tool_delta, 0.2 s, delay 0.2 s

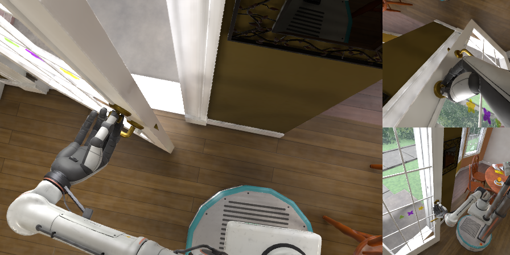R -209 924 160, 48 -13 87, 11 99 8, 2, tips 21 56 176, 29 79 178, 6 78 177, -18 73 173, -39 77 155. Camera 2076, -1 99 15, 100 1 0

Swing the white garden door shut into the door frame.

R499512603500488506498t503533486i499479491m501490495r500500500l500500500
